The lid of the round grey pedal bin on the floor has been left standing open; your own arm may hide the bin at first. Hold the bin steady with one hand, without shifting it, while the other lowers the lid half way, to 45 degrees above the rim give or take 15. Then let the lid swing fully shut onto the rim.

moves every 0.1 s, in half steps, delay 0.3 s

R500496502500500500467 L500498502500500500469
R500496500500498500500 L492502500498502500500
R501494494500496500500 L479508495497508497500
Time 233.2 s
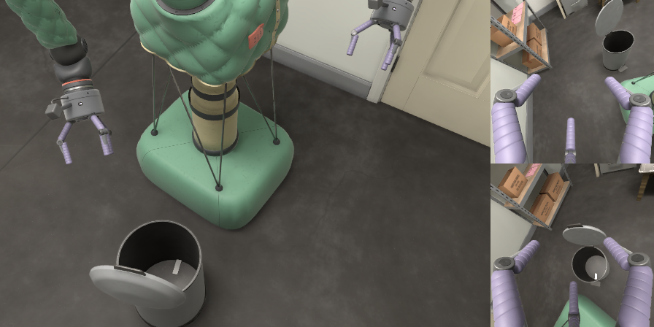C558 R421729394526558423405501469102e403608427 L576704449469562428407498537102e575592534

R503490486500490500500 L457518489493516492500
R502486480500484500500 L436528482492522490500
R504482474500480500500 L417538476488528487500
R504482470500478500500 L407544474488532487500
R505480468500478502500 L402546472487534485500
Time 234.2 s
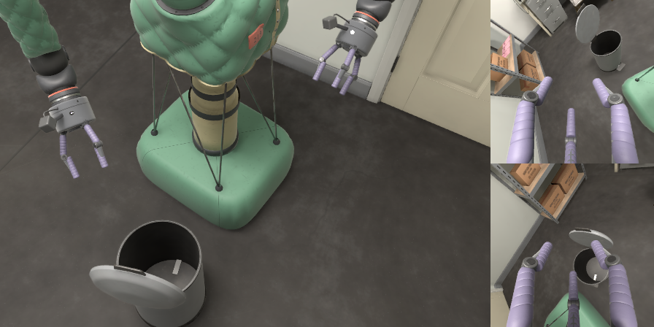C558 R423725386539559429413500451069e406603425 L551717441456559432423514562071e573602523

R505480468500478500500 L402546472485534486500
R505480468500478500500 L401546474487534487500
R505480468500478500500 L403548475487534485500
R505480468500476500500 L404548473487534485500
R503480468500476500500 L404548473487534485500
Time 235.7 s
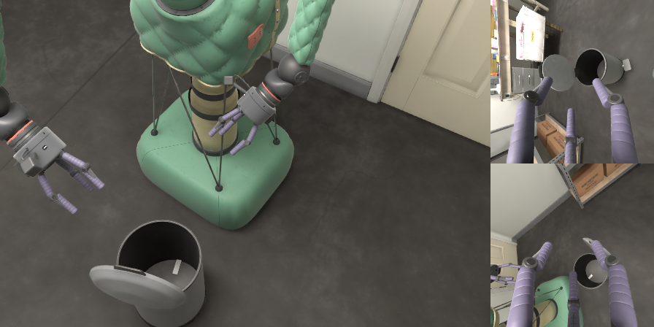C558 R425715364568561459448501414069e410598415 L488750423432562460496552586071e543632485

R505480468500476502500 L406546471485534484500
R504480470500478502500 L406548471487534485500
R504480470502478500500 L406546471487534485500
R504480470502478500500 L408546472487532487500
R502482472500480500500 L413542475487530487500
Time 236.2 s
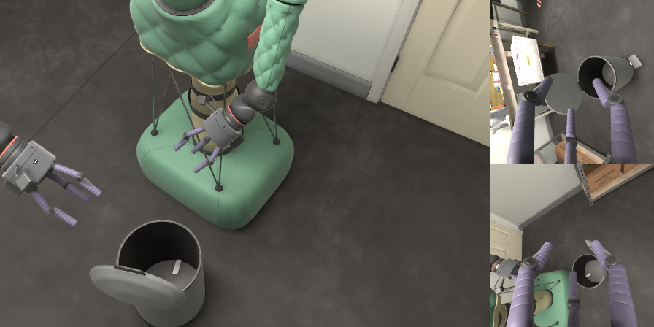C558 R426712357574561472464501407069e411600411 L467761417430565472524559577071e525643475

R503484478500484500500 L429534478490524490500
R501486486500488500500 L448522485492518492500
R502490492500492500500 L469512491
hold
L496498499498502500500
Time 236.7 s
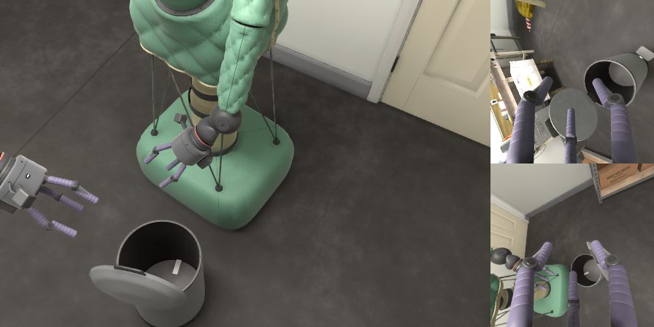C558 R426708350577562483477501403069e412603407 L449771412431570482546562564071e508654469

hold
hold
hold
hold
hold
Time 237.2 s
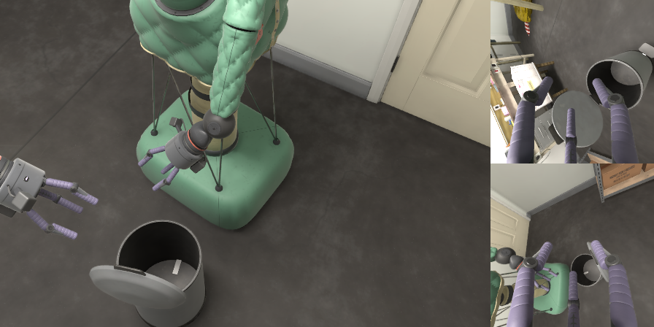C558 R427708349577562485480501402069e412603406 L446772411431571483549562561071e504657468

R499494504 L500494502
R499494506
L499494504
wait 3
R500498502 L500498502
R500504502e498516498 L500506502e498510498
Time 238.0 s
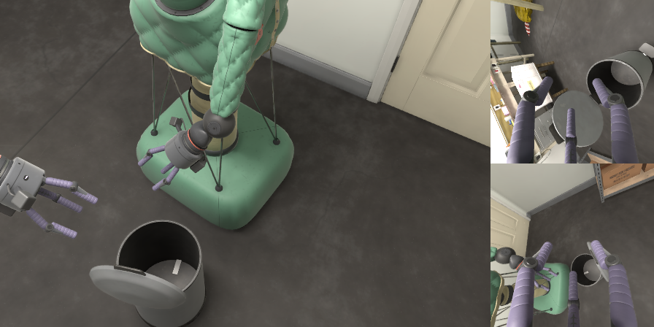C558 R427708350577562485480501402069e412603406 L446772411431571483549562561071e504656468

R500516502e498526498 L500518502e498524498
R502532502e498540498 L502532502e500536498
R502544502e498552498 L500544502e498550498
R501554504e498564498 L500554502e498560498
R499564504e497572495 L500564502e498570498
R500566502e497574495 L500566502e498574500
R500564502e497572495 L500564502e498570500
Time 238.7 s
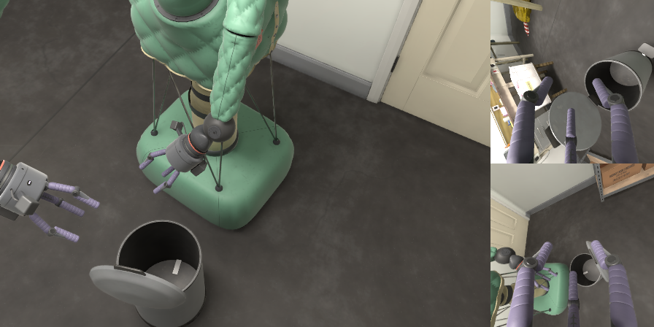C558 R427713349577562485480501402069e412608406 L446777411431571483549562561071e505661468

R500558502e499566496 L500558502e498564500
R499552504e498562498 L500554502e498560498
R499552504e498562498 L500552502e498558498
R500554502e498564498 L500554502e498562500
R500554502e498564498 L500554502e498560500
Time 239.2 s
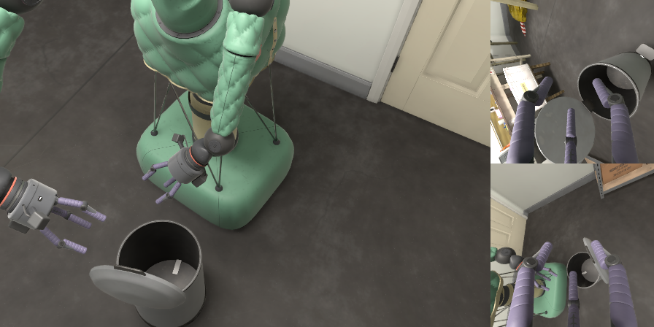C558 R427727349577562485480501402069e412622405 L446791411431571483549562561071e504676468

R500552502e498562498 L500554502e498560500
R500546502e498558498 L502548502e500552500
R500544502e498556498 L502546502e500552500
R500548502e498556498 L500548502e498554500
R500548502e498556498 L500546502e498554498
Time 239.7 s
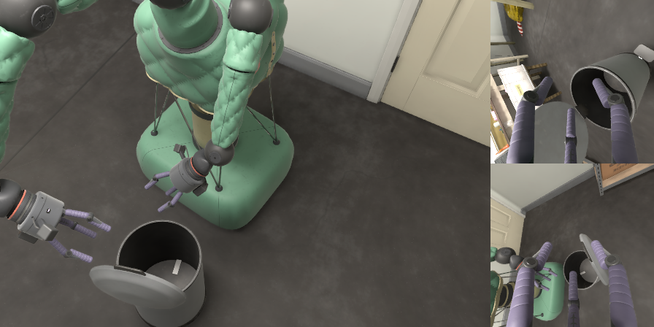C558 R427739350577561485480501402069e412634405 L446804411431571483549562561071e504688468

R500548502e498556498 L500548502e498554498
R500548502e498558498 L500548502e498554498
R502546502e498556498 L500548502e498554500
R500540502e498552498 L500542500e498550498
R500530502e500542500 L500532502e500536500
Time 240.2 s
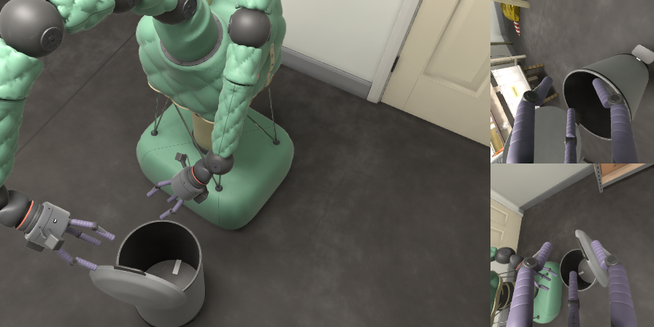C558 R427750349577562485480501402069e412645405 L446814411431571483549562561071e504699468

R500518502e500530500 L500518502
hold
hold
hold
hold
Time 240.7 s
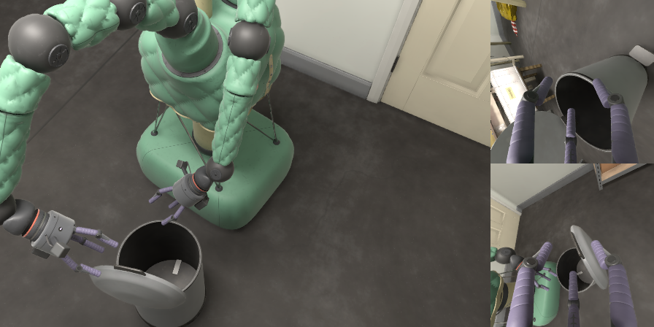C558 R427759350577562485480501402069e412654406 L446824411431571483549562561071e504708468

hold
hold
R505508503 L496510501
R514522501 L492524500
R525540499 L484542500
R533550499 L478554499
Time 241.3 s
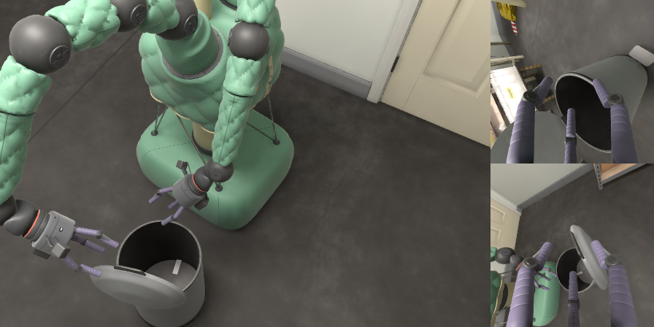C558 R427759350577562485480501402069e412655406 L446823411431571483549562561071e504708468

R539554498 L474560498500498500500
R541554499 L474562498
R540546496 L478554497
R533538497500500500484 L482546498500500500484
R525526497 L486532497
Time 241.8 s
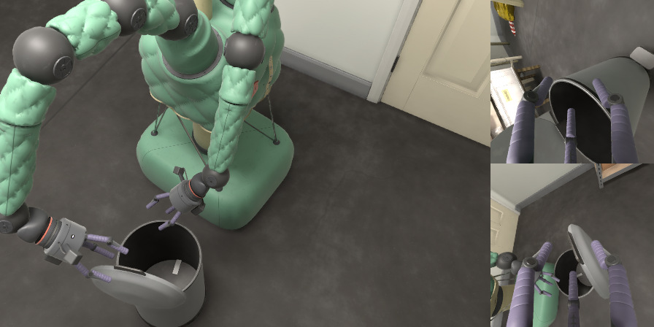C558 R432768349577561485480501402069e413660403 L443833411431571483549562561071e501717468

R518516500 L490522498
R510506500 L494510499
hold
hold
R500498502498500500469 L500496502500500500460
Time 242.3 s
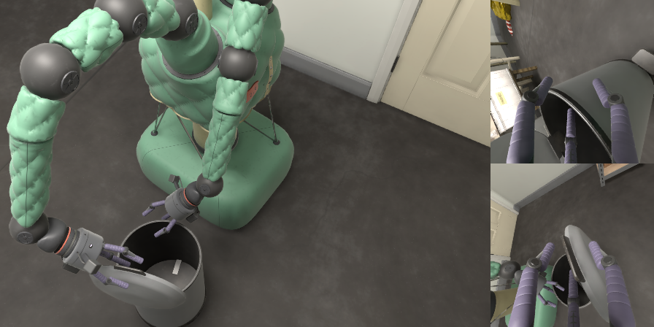C558 R438776348578561486480502402062e415665400 L439842410431571483549562562071e498729470

L500496502500500500460
L500496502500500500462
hold
hold
hold
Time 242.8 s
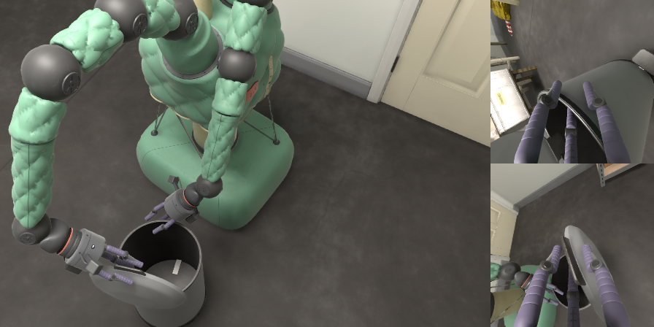C558 R439777348578561485480501402030e415666400 L439843410431571483549562562031e498730470

R500496502500500502490 L499498504498500500494
L499498504498498500500
hold
R501496513494500501500
R502496527487500501500
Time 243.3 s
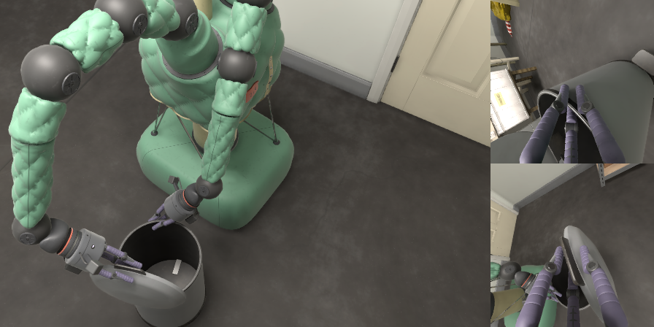C558 R439777348578561485480501402029e415666400 L439843410431571485549561562014e498730469

R508498549477500503500
R510502566470500506500
R514506579463498508500
R514512587461498508500
R513518589459498508500
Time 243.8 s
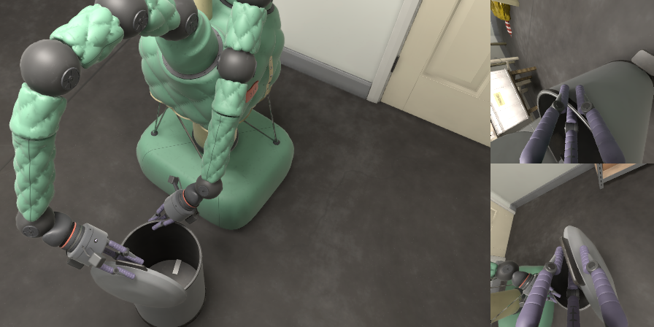C558 R440777351577561481480495402029e415663402 L439843410432571484549561563014e497730469

R514524587459498509500
R512530585459498509500
R513534583459498509500
R514540579459498509500
R512544574461500510500
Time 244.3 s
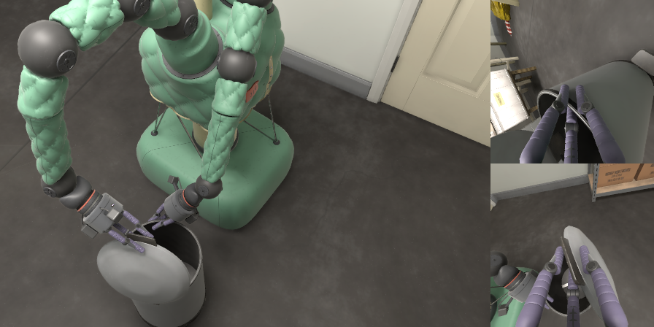C558 R444780369574557464481467408029e413660409 L438843410432571484549561563014e497730469

R512546568463500510500
R510544559465500509500
R507536544472500508500
R504524529480500506500
R502512517
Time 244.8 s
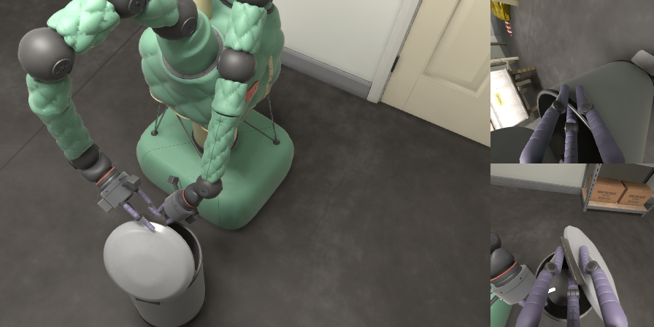C558 R447789385570548448483440422028e408672415 L438843410432571484549561563014e497730469

hold
hold
hold
hold
hold
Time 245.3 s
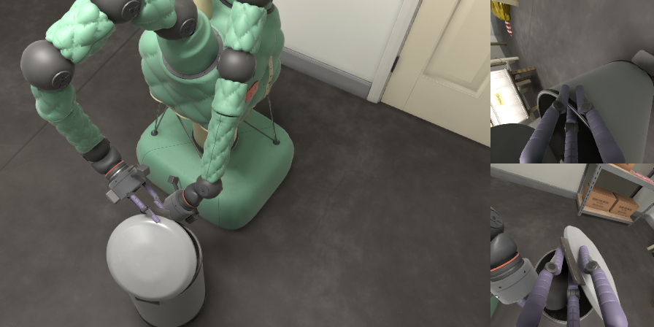C558 R448794392569543441485430431028e405681418 L438843410432571484549561563014e497730469

hold
hold
hold
R498498498500498502500
hold
hold
hold
R500496502500500500500 L500496502500500500500
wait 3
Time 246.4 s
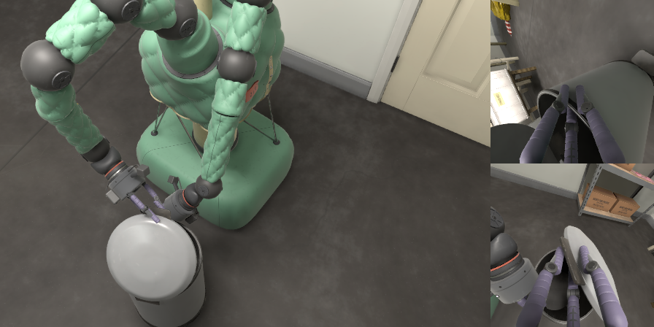C558 R448794392569543442485430430028e405681418 L438843410432571484549561563014e497730469

L500496502500500500500
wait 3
R500496502500500500523 L500496502498500500540
L500496502498500500540
L500496502498500500540
L500496502498500500540
L500496502498500500540
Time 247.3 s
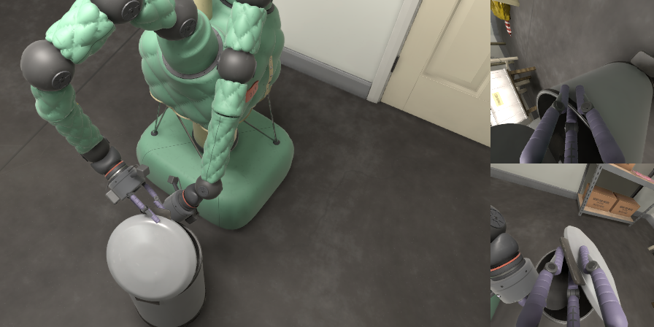C558 R448794392569543442485430430028e405681418 L438843410432571485549560564013e497730469

L500498500498500500540
L500498500498500500532
hold
L500496500500500500500
hold
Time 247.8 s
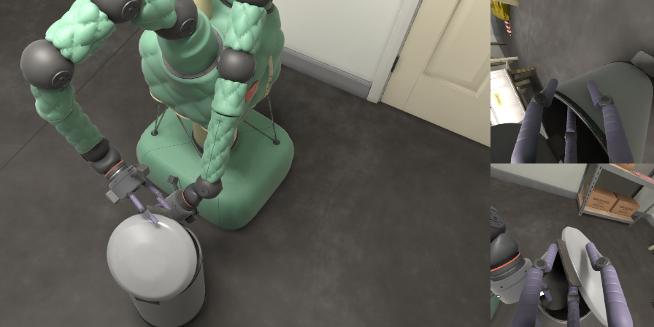C558 R448794392569543442485430430051e405681418 L438843410432571485549560563054e497730469

L502492502
L509480506496500501500
L519460508
L535434510
L548412515498500500531
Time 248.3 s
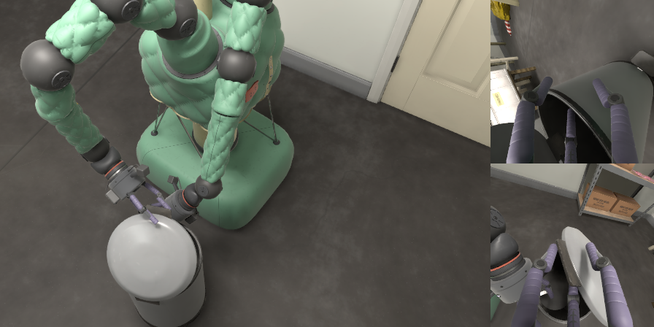C558 R448794392569543442485430430051e405681418 L438843410432571485549560563071e497730469

L564400518
L573396522
L583398524
R497494503 L586402527
R487488512497500503500 L584410527
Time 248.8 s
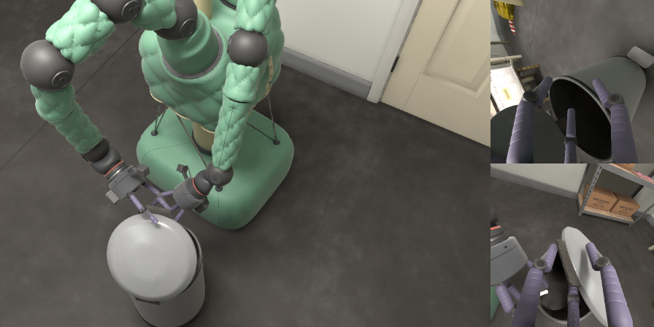C558 R448794392569543442485430430051e405681418 L448828412432571482548562562074e504714468

R474476525497500503540 L576422525
R455460547498500502540 L559440519
R439446562500500500540 L540458513
R431440571500500500540 L523476509
R436442568500500500539 L509488504
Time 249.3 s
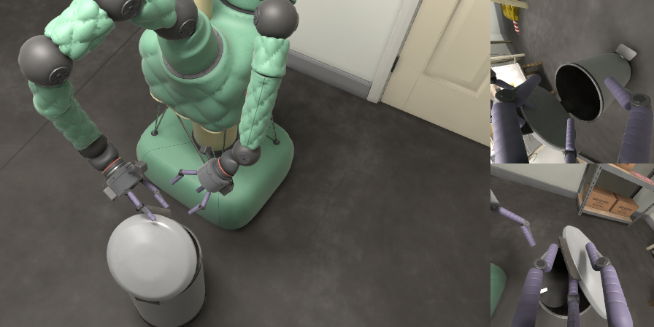C558 R445792394569543442486429431051e404679419 L465809417432571482548562562102e519692470

R451454557
R465466539500498500500
R481482522 L500496502
R492490510
hold
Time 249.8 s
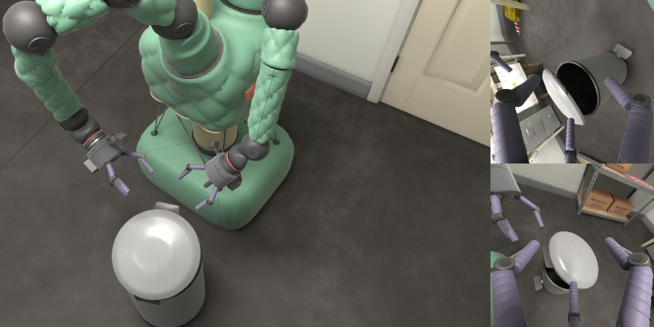C558 R434782407568543441486429431102e397669431 L469805418431571483548562562102e524687472

hold
hold
hold
hold
hold
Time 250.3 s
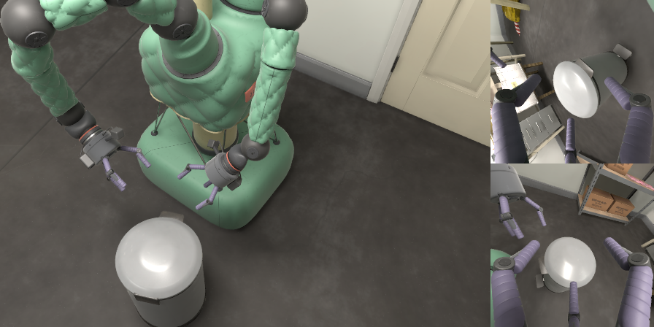C558 R431780409569544442486429431102e396667433 L469805418431571483549562562102e524687472

hold
hold
hold
hold
